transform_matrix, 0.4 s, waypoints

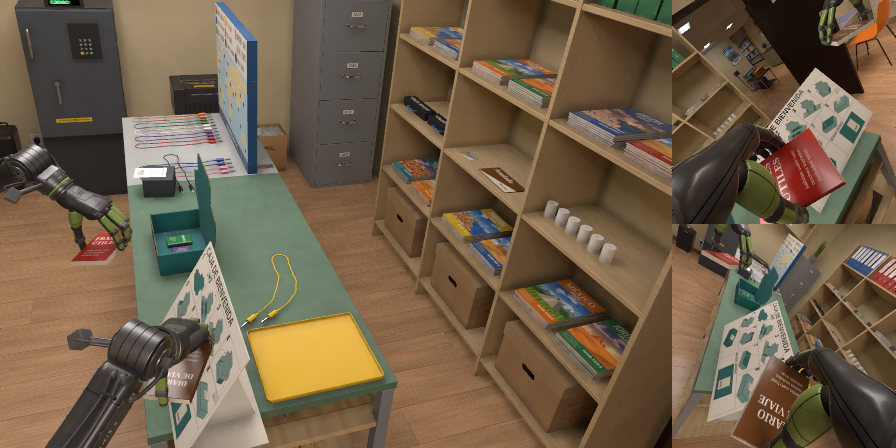R 461 -281 1184, 12 13 -98, 64 75 18, 96, tips 16 -17 120, 21 109 123, 4 108 124, -13 108 121, -28 102 104. L 440 152 1179, 14 -14 -98, -73 65 -20, 80, tips 15 0 125, 21 -95 126, 4 -95 125, -12 -95 122, -28 -93 108. Base. Camera 274 -966 1899, 50 69 -52, 84 -54 7
right matrix: -0.762 0.637 0.116 0.461 0.647 0.751 0.133 -0.281 -0.002 0.176 -0.984 1.184; gripper: 0.096; thumb: 0.016 -0.017 0.120; index: 0.021 0.109 0.123; middle: 0.004 0.108 0.124; ring: -0.013 0.108 0.121; little: -0.028 0.102 0.104
left matrix: -0.664 -0.734 0.142 0.440 -0.748 0.648 -0.144 0.152 0.014 -0.202 -0.979 1.179; gripper: 0.080; thumb: 0.015 0.000 0.125; index: 0.021 -0.095 0.126; middle: 0.004 -0.095 0.125; ring: -0.012 -0.095 0.122; little: -0.028 -0.093 0.108
base: 0.000 0.000 0.000

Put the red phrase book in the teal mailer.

right matrix: -0.762 0.637 0.115 0.460 0.648 0.750 0.133 -0.282 -0.002 0.176 -0.984 1.184; gripper: 0.095; thumb: 0.012 -0.008 0.121; index: 0.021 0.099 0.126; middle: 0.004 0.101 0.125; ring: -0.012 0.099 0.123; little: -0.028 0.103 0.103
left matrix: -0.664 -0.734 0.142 0.439 -0.748 0.648 -0.142 0.151 0.012 -0.201 -0.980 1.179; gripper: 0.065; thumb: 0.014 -0.019 0.126; index: 0.021 -0.085 0.127; middle: 0.004 -0.089 0.125; ring: -0.012 -0.092 0.122
base: 0.022 0.086 -0.028
